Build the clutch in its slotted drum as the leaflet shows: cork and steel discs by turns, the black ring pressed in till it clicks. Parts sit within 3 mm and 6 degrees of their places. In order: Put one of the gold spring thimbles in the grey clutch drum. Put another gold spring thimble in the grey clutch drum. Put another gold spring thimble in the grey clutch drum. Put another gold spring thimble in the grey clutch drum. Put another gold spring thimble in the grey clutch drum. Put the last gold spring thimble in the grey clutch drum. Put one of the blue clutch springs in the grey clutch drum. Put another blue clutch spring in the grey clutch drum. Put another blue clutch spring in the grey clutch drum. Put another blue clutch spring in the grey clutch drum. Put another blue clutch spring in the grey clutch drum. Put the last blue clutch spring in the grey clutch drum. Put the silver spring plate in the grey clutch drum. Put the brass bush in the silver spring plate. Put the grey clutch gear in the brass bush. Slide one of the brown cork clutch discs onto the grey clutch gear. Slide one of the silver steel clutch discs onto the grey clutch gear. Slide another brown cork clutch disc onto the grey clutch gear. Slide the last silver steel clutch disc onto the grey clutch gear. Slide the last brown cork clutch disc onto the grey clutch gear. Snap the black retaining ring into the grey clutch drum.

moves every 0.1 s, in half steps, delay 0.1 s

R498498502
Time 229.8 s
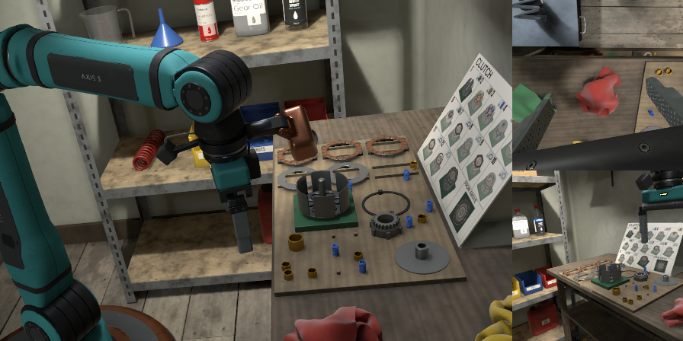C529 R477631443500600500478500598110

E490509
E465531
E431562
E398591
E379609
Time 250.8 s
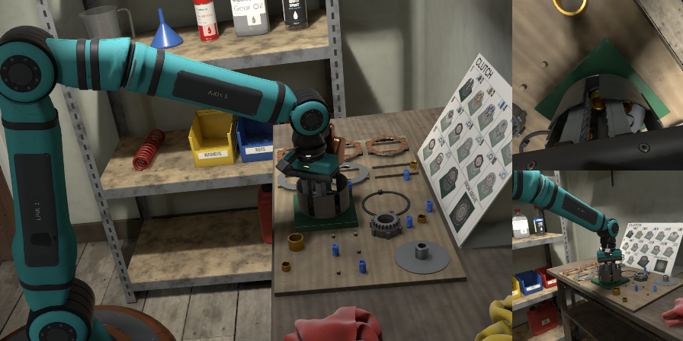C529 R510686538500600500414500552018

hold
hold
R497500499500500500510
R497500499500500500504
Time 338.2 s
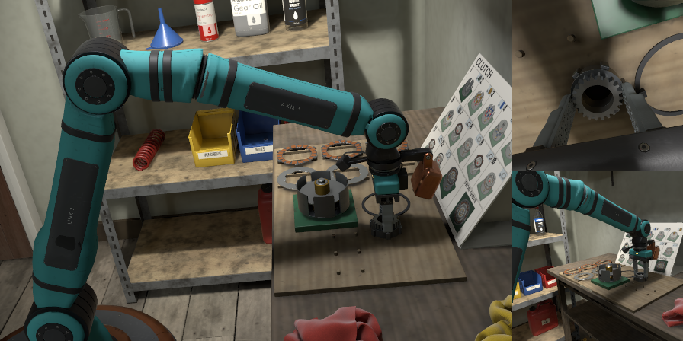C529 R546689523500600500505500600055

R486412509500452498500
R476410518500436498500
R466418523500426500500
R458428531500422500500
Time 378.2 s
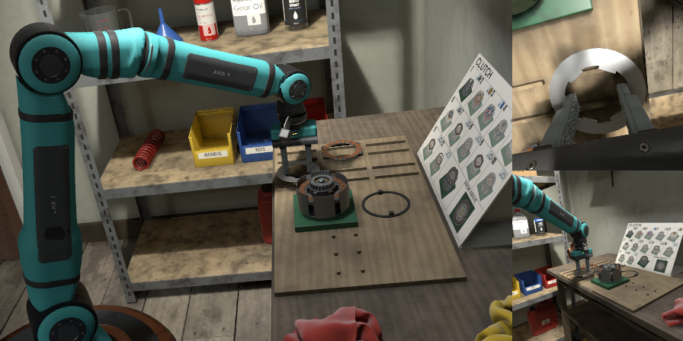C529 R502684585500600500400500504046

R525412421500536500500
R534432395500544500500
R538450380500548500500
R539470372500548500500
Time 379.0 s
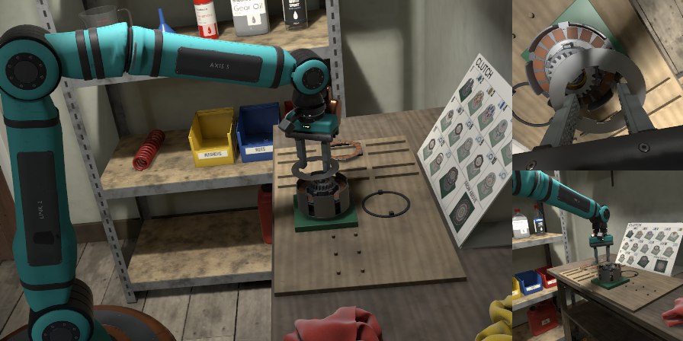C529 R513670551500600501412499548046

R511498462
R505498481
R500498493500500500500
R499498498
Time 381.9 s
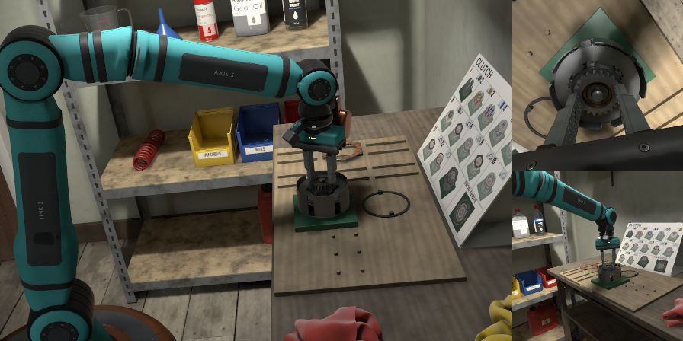C529 R515673546500600500414500551041

R510480552500492500500
R521494585500486500500
R528516616500478500500
R533530635500472500505
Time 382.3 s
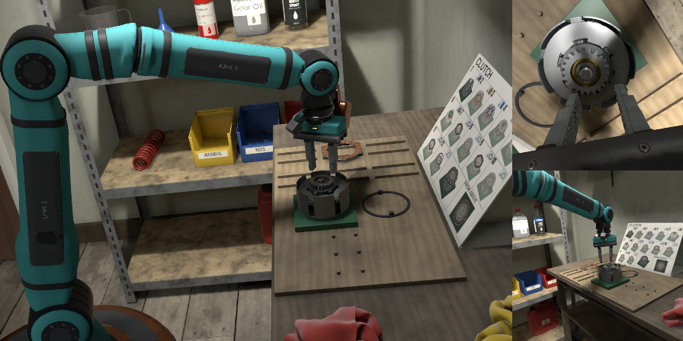C529 R518672558500600500411500546041

R534538645500466500500
R534540647502464499500
R535544647502462499500
R535544648502464499500
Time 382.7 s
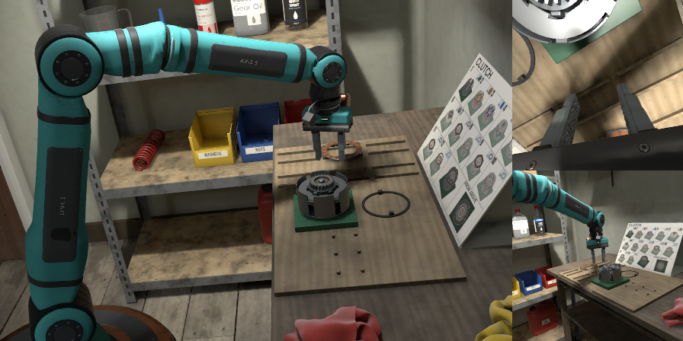C529 R523678582500600499404500527046

R535544648502464499500
R535542648502468500500
R532536630502472500500
R527528610502480500500
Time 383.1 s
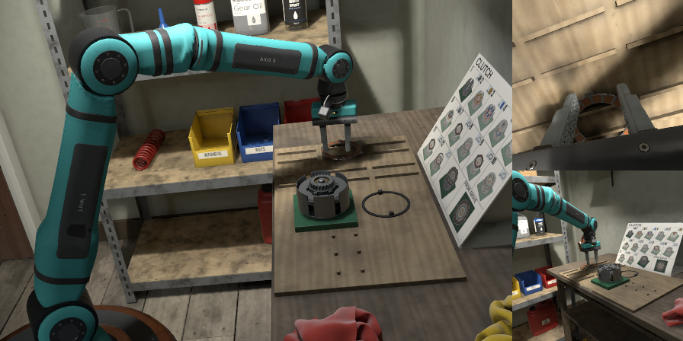C529 R530686607500600499400500508046

R518516577502486500500
R510506550
R505500524
R502498508
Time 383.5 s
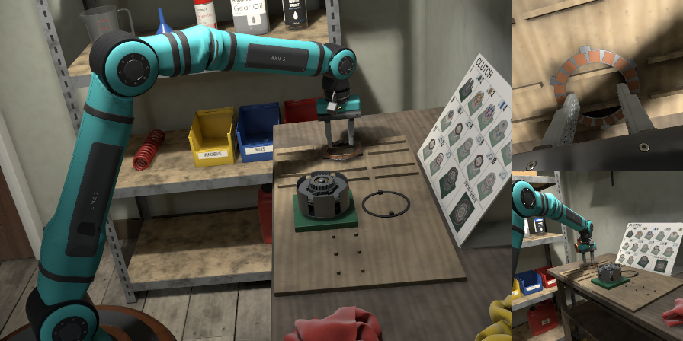C529 R532688618500600500400500502046

hold
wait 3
R500498496
hold
hold
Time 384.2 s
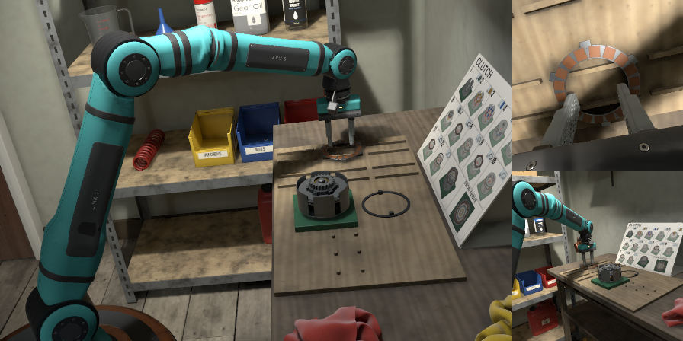C529 R532689618500600500400500502046

hold
R498508498
R498518498
R500526498
R500522498
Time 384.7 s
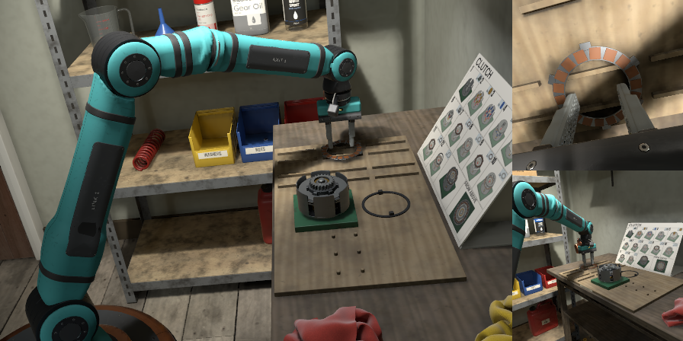C529 R532691618500600500400500502046

R500514498
hold
hold
R498498498500500498516
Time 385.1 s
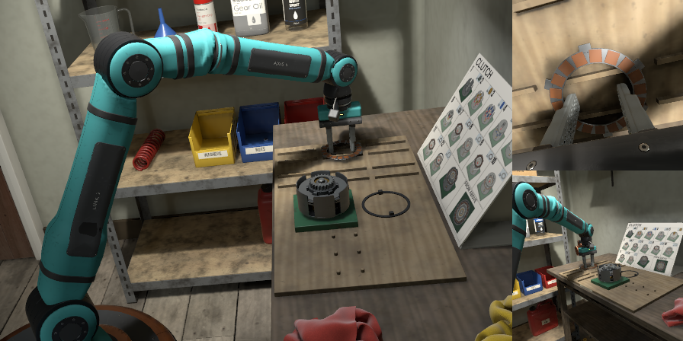C529 R533694618500600500400500502046

hold
hold
R500496498500500500500
R500494498
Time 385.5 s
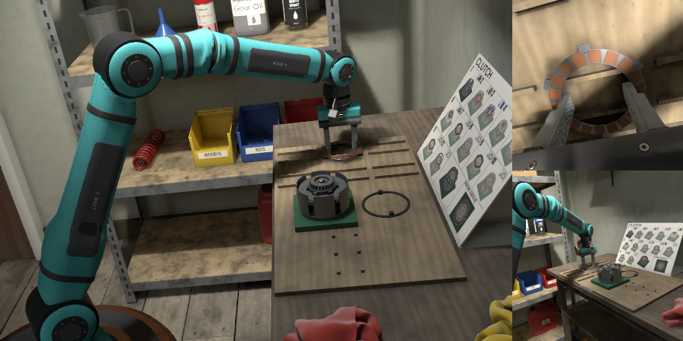C529 R532694618500600500400500502058

R498476492
R494456480500504500500
R485436450500510500500
R478430416500516500500
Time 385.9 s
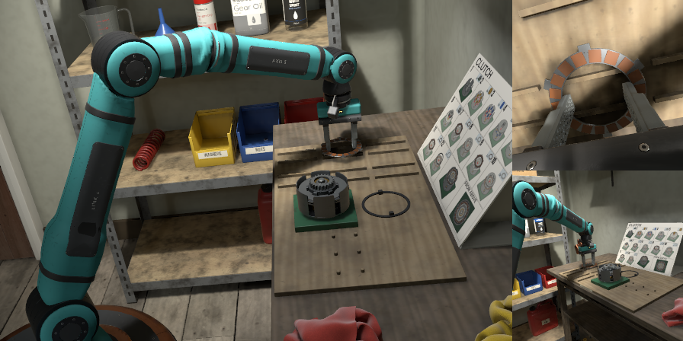C529 R532689615500600500400500504058

R470430383500522500500
R466434364500528500500
R462442353500534500500
R461448348500538500500
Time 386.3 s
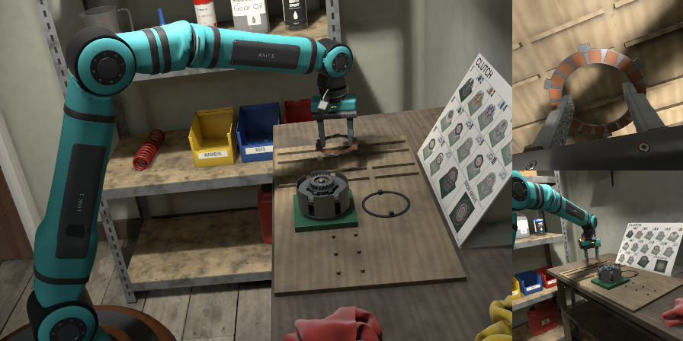C529 R527678594500600500402500518058

R459454345500538500500
R459458343500538500500
R458466341498536501500
R460474344498532501500
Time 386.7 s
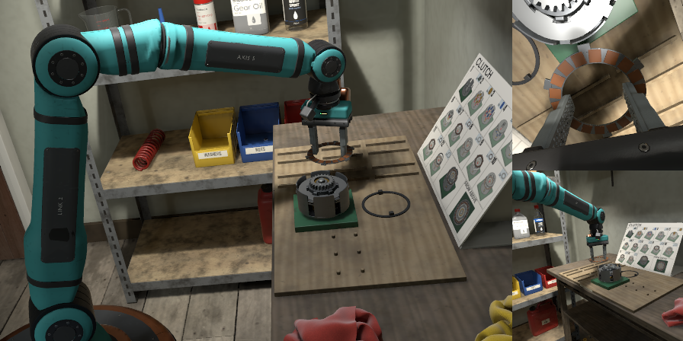C529 R521672572500600501407500537058

R463484363498526501500
R470492388498518501500
R480498424497510499500
R488502454497506499500
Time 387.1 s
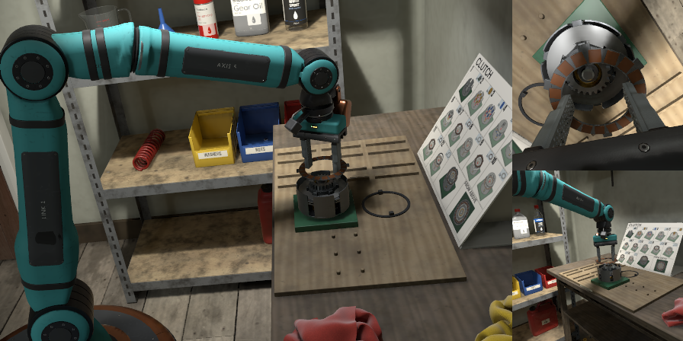C529 R515669548500600501414500551058

R494500478
hold
R498498497500500500500
hold
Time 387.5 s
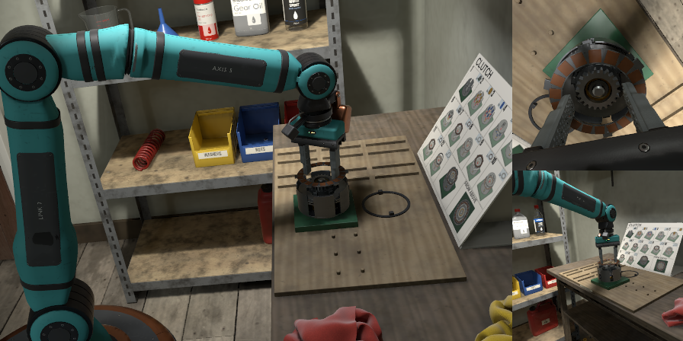C529 R515670546500600500414500552058

hold
hold
R498496501
hold
R498496504
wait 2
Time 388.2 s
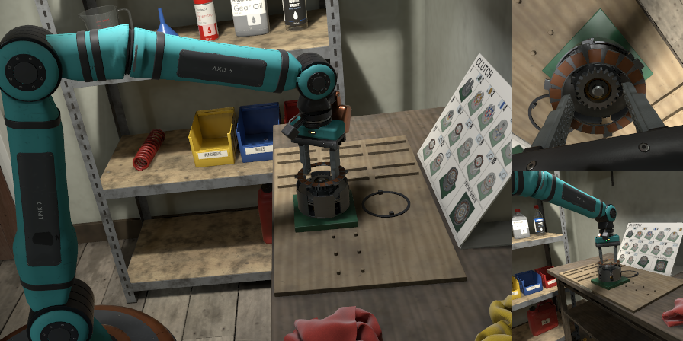C529 R514670546500600500414500552058

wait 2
R499508498
R499518498
R499524498
R500522500
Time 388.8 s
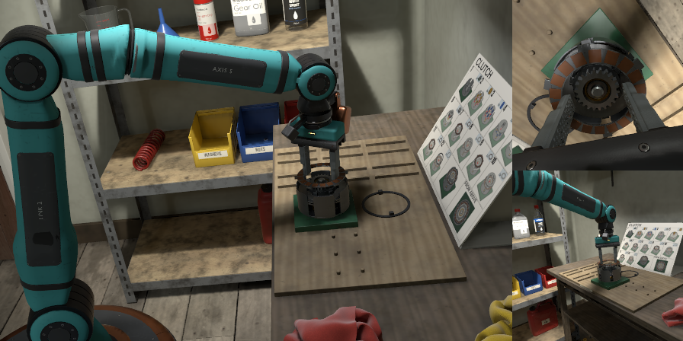C529 R514672546500600500414500552058

R497518499
R497514499
R497510499
hold
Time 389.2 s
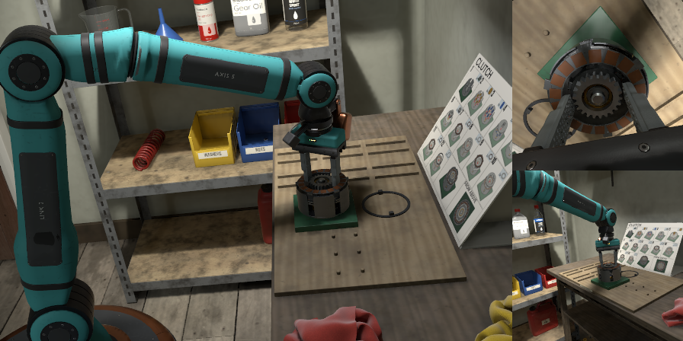C529 R514675546500600500414500552058

hold
hold
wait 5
R499498498500500500497
hold
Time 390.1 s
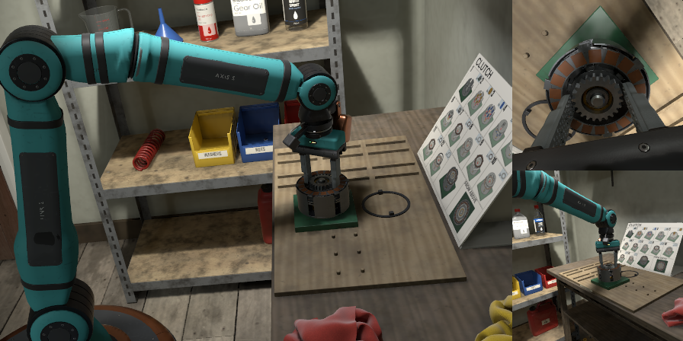C529 R514676546500600500414500552058

hold
hold
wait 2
R499498498500500500505
hold
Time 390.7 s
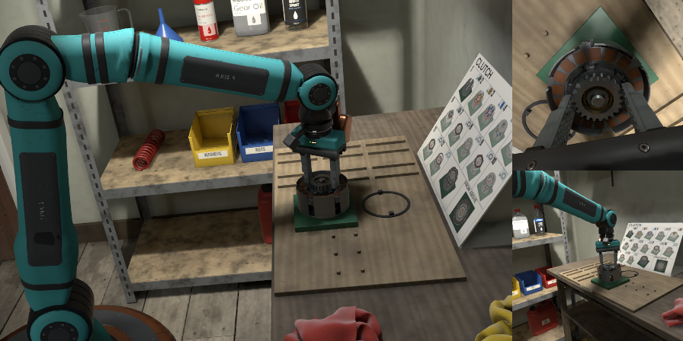C529 R514676546500600500414500552059

hold
hold
R498488501
R501470502500502500500
R523462503500512500500
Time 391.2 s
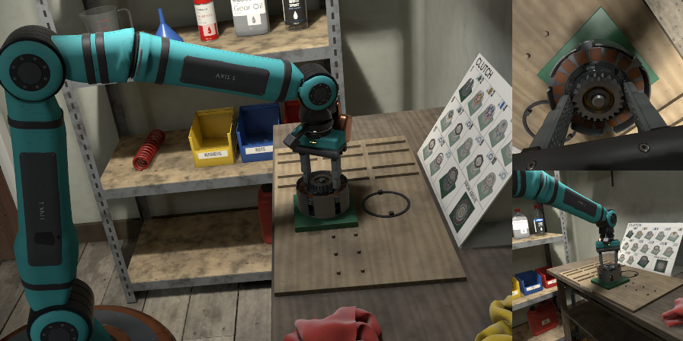C529 R515674546500600500414500552061

R556466504500528500500
R588484504500548500500
R604500507500562500500
R603514507499570498497
